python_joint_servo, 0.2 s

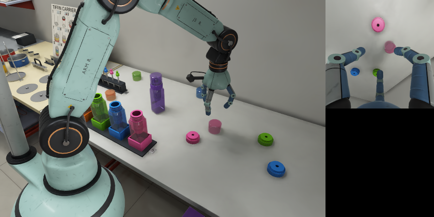R joints 30 20 99 6 55 -36, 418 -235 168, 0 1 -100, 100 6 0, 76, tips 0 -46 146, 40 23 146, -39 23 146. Torso joints 276. Base. Camera -244 -508 671, 64 49 -59, 58 -81 -5
arm.servo_j([0.519, 0.341, 1.731, 0.100, 0.958, -0.629])
arm.gripper.move(0.076)
arm.move_thumb(0.000, -0.046, 0.146)
arm.move_index(0.040, 0.023, 0.146)
arm.move_middle(-0.039, 0.023, 0.146)
torso.move(0.276)
base.move(0.000, 0.000, 0.000)

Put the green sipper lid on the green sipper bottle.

arm.servo_j([0.573, 0.462, 1.568, 0.097, 0.994, -0.865])
arm.move_middle(-0.039, 0.024, 0.146)
